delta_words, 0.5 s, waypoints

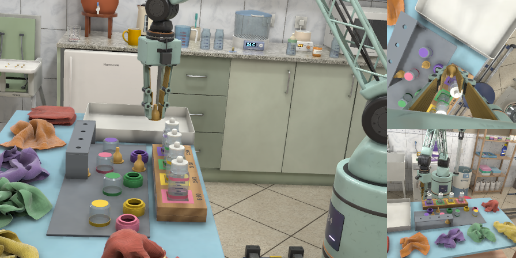R -87 519 1761, -1 100 1, 88 0 47, 32. Base. Camera 683, 2 31 95, 100 -8 0

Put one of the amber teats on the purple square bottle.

R right 50 up 47 near 46 ccw 19 tipright 1 close 3 B500500500
